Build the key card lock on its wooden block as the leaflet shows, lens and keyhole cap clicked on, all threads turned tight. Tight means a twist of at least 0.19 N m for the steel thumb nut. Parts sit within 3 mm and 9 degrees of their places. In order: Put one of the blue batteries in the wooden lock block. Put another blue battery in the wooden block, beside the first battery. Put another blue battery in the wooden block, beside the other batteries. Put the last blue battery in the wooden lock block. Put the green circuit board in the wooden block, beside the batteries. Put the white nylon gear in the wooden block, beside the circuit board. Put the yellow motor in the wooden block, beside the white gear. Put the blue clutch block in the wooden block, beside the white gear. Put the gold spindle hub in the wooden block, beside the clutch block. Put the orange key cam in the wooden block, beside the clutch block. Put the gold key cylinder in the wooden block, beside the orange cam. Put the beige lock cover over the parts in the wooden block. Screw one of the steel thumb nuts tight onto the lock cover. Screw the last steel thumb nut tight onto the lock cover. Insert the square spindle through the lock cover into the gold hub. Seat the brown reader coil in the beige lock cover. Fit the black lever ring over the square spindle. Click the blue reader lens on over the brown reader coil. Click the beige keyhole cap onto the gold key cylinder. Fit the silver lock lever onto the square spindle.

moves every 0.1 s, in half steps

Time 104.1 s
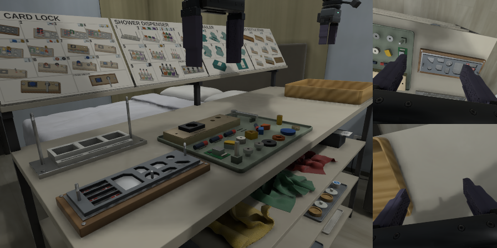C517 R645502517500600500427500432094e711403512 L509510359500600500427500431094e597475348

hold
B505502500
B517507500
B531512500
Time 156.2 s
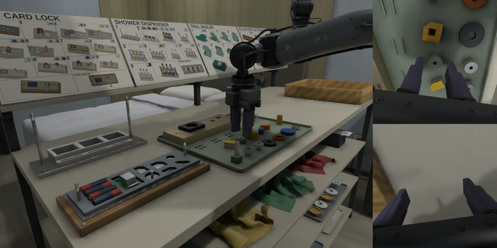C517 R621519529500600500427500432094e687420523 L535563418500600500548500412040e590491354

hold
hold
L500510500
L500520500498502501500
L501522502
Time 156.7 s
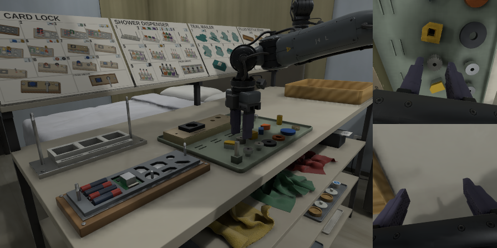C517 R621519529500600500427500432094e687420523 L535565418500600500547500412040e591491355

L498520501501500502500
L500512500
hold
hold
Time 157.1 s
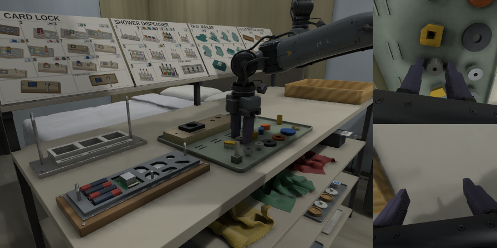C517 R621519529500600500427500432094e687420523 L535568418500600500547500412040e593491357

L499500498500500500478
hold
hold
hold
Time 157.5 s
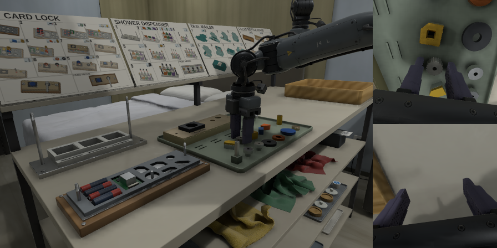C517 R621519529500600500427500432094e687420523 L535568418500600500547500412040e593490357

hold
hold
L500498500
L500488500
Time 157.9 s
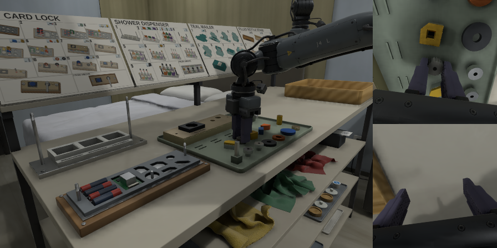C517 R621519529500600500427500432094e687420523 L535568418500600500547500412026e593491357

L500472500
L493450495
L484432487
L466434468499506498500
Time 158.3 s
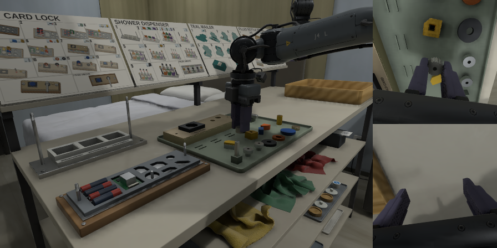C517 R621519529500600500427500432094e687420523 L533557416499600500547501412026e587491350

L451448450499510498500
L436470439500514500500
L427490431500518500500
L424500428500522500490
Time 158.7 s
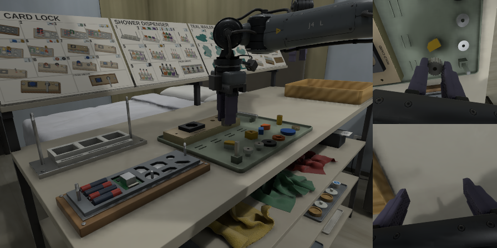C517 R621519529500600500427500432094e687420523 L522550405500600500539500408026e585491346

L422500424498522501500
L422500424498522501500
L420500426500522500500
L420500426500522500500
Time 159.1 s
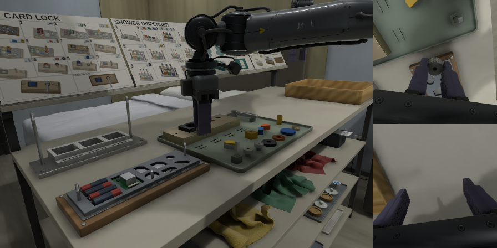C517 R621519529500600500427500432094e687420523 L505550389500600500522500403026e584491353

L423498426498520501500
L422498424498520501500
L423502426498522501500
L431510435498520501500
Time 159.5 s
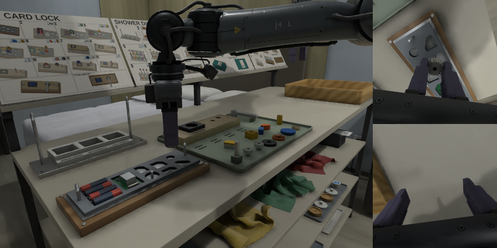C517 R621519529500600500427500432094e687420523 L485550370500600500504500400026e574492357

L443520446498514501500
L467530470
L490532490500502500500
L502526499
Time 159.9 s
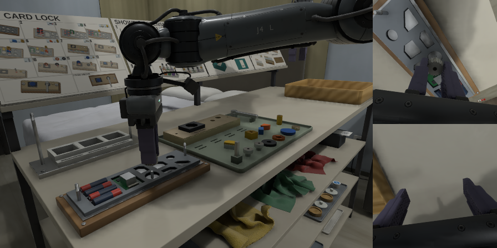C517 R621519529500600500427500432094e687420523 L477556362501600500497500400026e566491359

L501516502
hold
hold
hold
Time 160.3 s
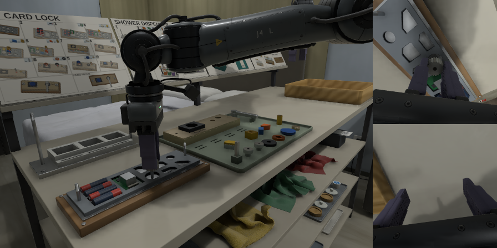C517 R621519529500600500427500432094e687420523 L477558363500600500497500400026e566491360

hold
hold
L499506498
L499510498501500502500
L499512498
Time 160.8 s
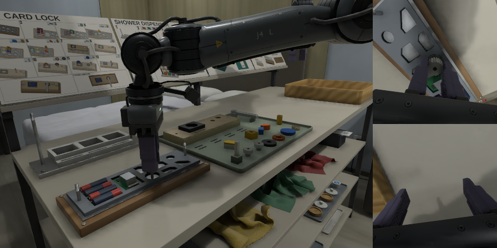C517 R621519529500600500427500432094e687420523 L477560362500600501497501400026e566491360

L502514499
L500514500
L500514500
L500514500
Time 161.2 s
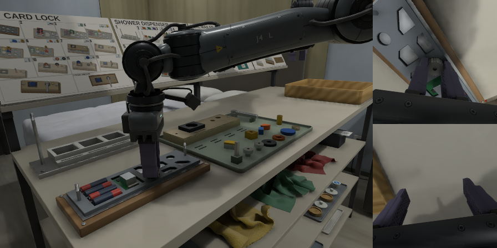C517 R621519529500600500427500432094e687420523 L477563362500600500497500400026e566491361

L500512500
L500506500
hold
hold
L500502500498500501510
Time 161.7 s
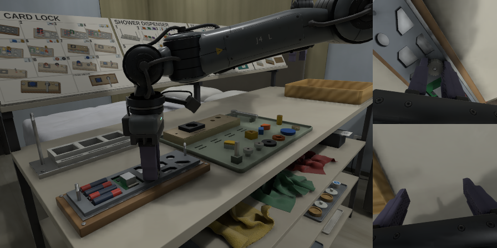C517 R621519529500600500427500432094e687420523 L477564362500600501497501400026e565490361

L500502500498500501508
hold
hold
hold
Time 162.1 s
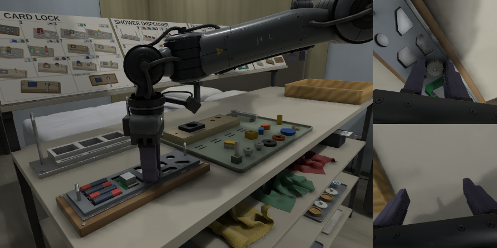C517 R621519529500600500427500432094e687420523 L477564362499600500497500400034e566491361

hold
L500492500
L500480500
L508462506
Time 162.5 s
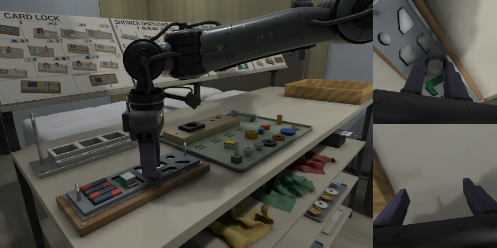C517 R621519529500600500427500432094e687420523 L477562362499600500497500400034e566491361

L522444521502502499500
L542448538500508497500
L561470558499514498500
L576490572500518500500
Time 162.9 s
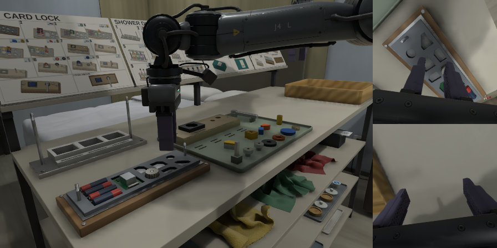C517 R621519529500600500427500432094e687420523 L488552373499600500489500401034e575492357

L581500576502522499500
L580500574502522499500
L578500576500522500500
L578502576500524500500
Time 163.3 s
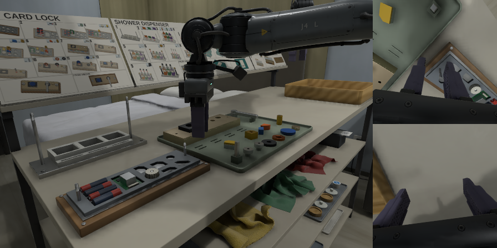C517 R621519529500600500427500432094e687420523 L506552390499600500472500404034e586491352

L578500576502524499500
L578502576502522499500
L577504574500520500500
L560520557499516498500
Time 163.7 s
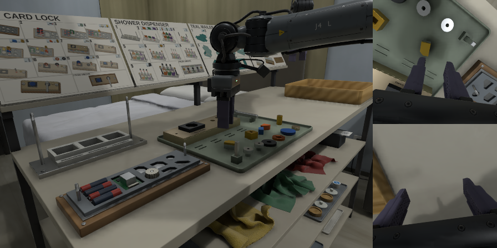C517 R621519529500600500427500432094e687420523 L521552404499600500458499409034e589490346

L531544531
L511552514502502499500
L504542505
L500524500
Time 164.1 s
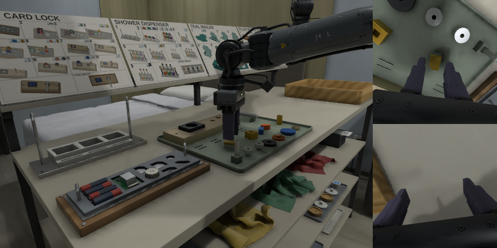C517 R621519529500600500427500432094e687420523 L526562409500600500455500411034e590491349

hold
L500502500
hold
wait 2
L499510498
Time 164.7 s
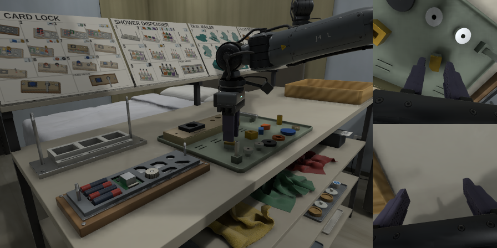C517 R621519529500600500427500432094e687420523 L526563409500600500455500411034e591491349

L499520498
L500522500
L500520500
L500512500
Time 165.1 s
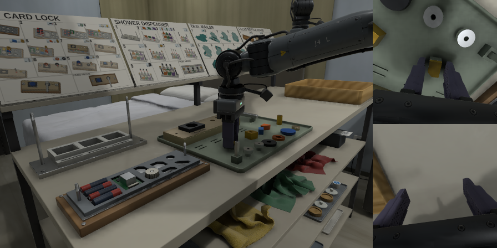C517 R621519529500600500427500432094e687420523 L526567408500600500455500411034e591491351

hold
hold
L500500500500500500476
hold
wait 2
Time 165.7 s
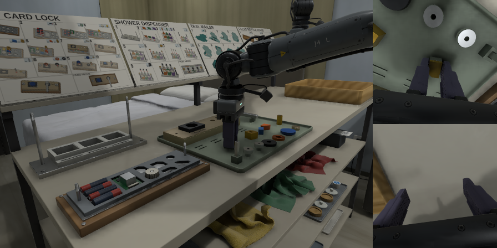C517 R621519529500600500427500432094e687420523 L526568409500600500455500411020e591491351

hold
hold
L500498500
L500488500
L500476500
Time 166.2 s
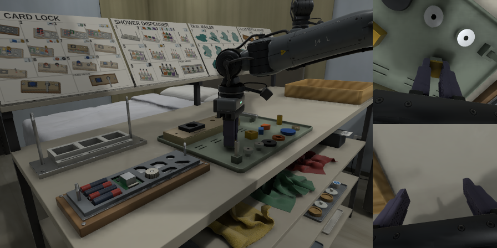C517 R621519529500600500427500432094e687420523 L526566409500600500455500411019e591491351

L495454497
L488438492500502500500
L472436479500504500500
L455442467500506500500
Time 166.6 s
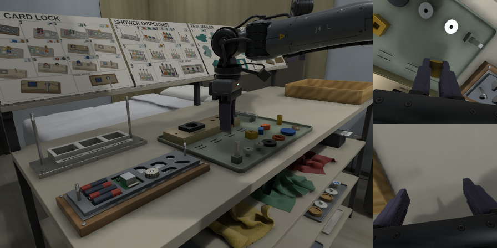C517 R621519529500600500427500432094e687420523 L523555406500600500453500412019e590490347

L437462456500508500500
L424482449500512500500
L420494444500516500500
L417500441498516501500
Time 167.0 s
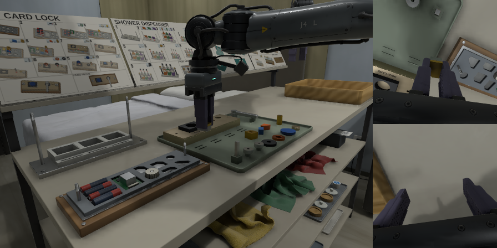C517 R621519529500600500427500432094e687420523 L504549394500600501444501417019e586491353

L417500441498516501500
L415498441500516500500
L416500442500516500500
L417500441498516501500
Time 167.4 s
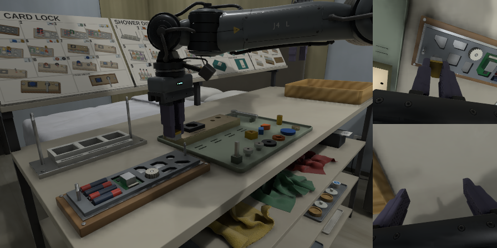C517 R621519529500600500427500432094e687420523 L486550380501600500434501425019e575492359

L419500440498516501500
L422504443498514501500
L444524461498510501500
L469544479
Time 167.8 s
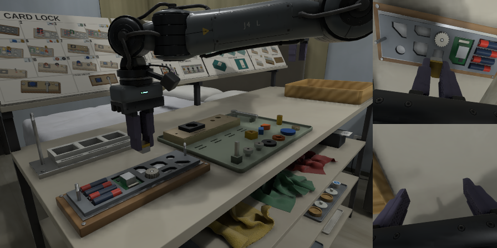C517 R620519529500600500427500432094e687420523 L471553370501600500427500431019e561490359

L491546492501502502500
L497534497
L500522500
L501512502
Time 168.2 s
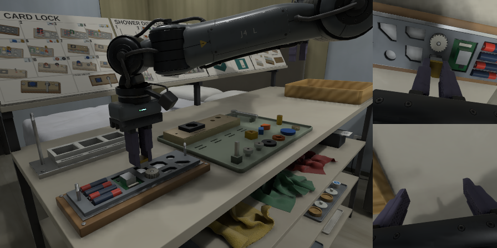C517 R621519529500600500427500432094e687420523 L470560369500600500427500432019e559489359

L501506502
hold
hold
hold
L498506501
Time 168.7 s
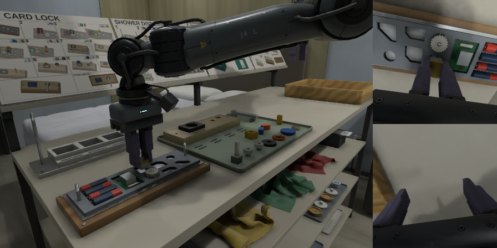C517 R621519529500600500427500432094e687420523 L471561369500600500427500432019e559489359

L498512501
L500514500
L500512500
L499508498
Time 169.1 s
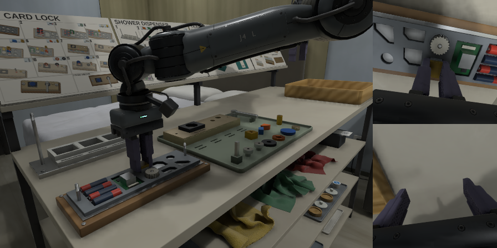C517 R621519529500600500427500432094e687420523 L471563369500600500427500432019e558489359

hold
L500500500
hold
L500502500499500498510
L500502500499500498506
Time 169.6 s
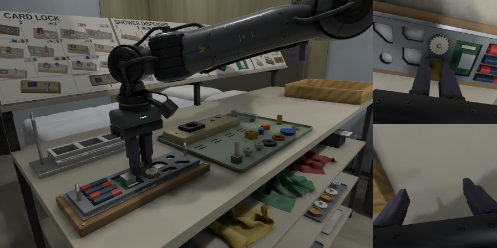C517 R621519529500600500427500432094e687420523 L470564369500600500427500432019e558489359

hold
hold
hold
hold
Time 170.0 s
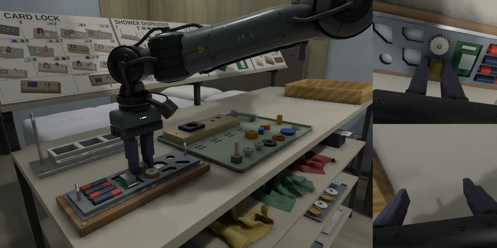C517 R621519529500600500427500432094e687420523 L470564369500600500427500432025e558489359

L500496500
L500486500
L501474502
L507452505500502500500
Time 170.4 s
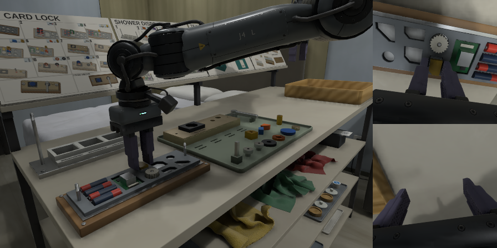C517 R621519529500600500427500432094e687420523 L470562369500600500427500432025e559489359

L517440514500504500500
L545458535500514500500
L572484555500524500500
L585498565502528499500
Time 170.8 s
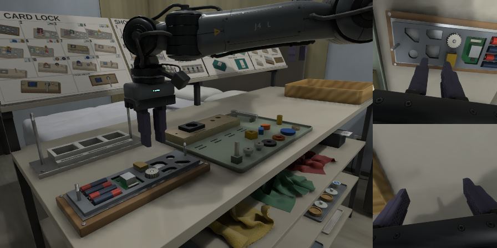C517 R621519529500600500427500432094e687420523 L480552377500600500420499440025e568491359

L583500566502530499503
L580500566500530500500
L583502566500530500500
L585502565500530500500
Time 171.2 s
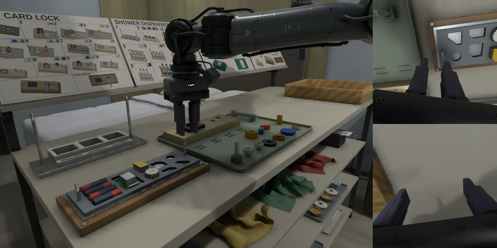C517 R621519529500600500427500432094e687420523 L496551390499600500410499457025e582492356

L582500565502530499500
L580500566500530497500
L582500567499530498500
L582500565500530500500
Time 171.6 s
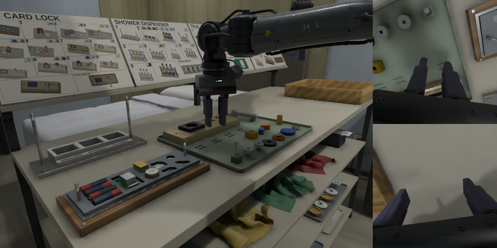C517 R621519529500600500427500432094e687420523 L517551406500600499402500482028e588491351

L582500565502530499500
L582500565502530499500
L580500566502530499500
L582502565502530499500
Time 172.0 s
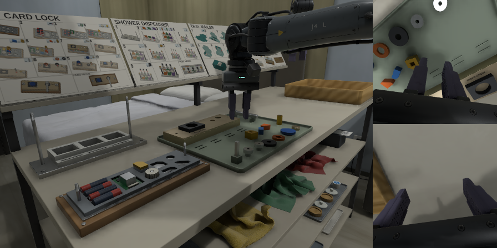C517 R621519529500600500427500432094e687420523 L535551421500600500400500505028e587491347

L582502565500530500500
L579504564500528500500
L571512558502524499500
L546534537502516499500
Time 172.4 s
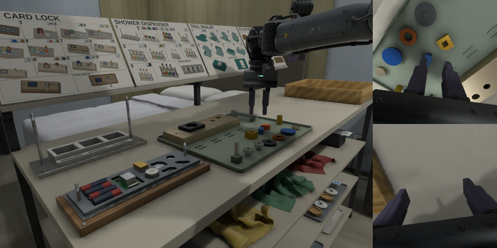C517 R621519529500600500427500432094e687420523 L553553435500600500404500527028e582491349

L518550516
L503546503
L500532500
L500514500
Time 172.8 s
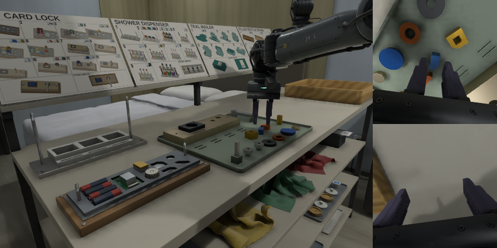C517 R621519529500600500427500432094e687420523 L555562437500600500404500529028e579491351

hold
hold
L500500500
L500502500
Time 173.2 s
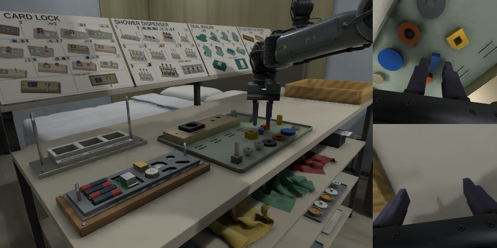C517 R621519529500600500427500432094e687420523 L555563437500600500404500529028e579491351

L500512500
L500520500
L499524498499500498500
L500522500
